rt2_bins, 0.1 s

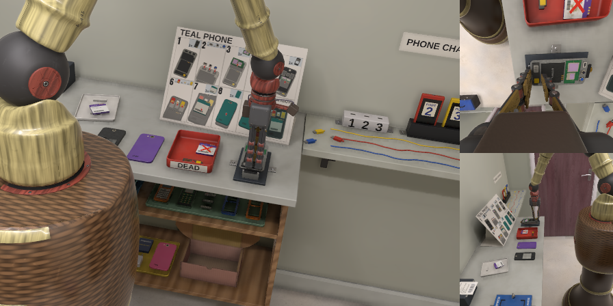R 502 -355 67, 0 -1 -100, 100 3 0, 24. Base. Camera -696 -459 831, 84 12 -53, 20 -98 9

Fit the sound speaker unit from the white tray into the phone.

0 128 129 128 128 128 128 209 128 128 128
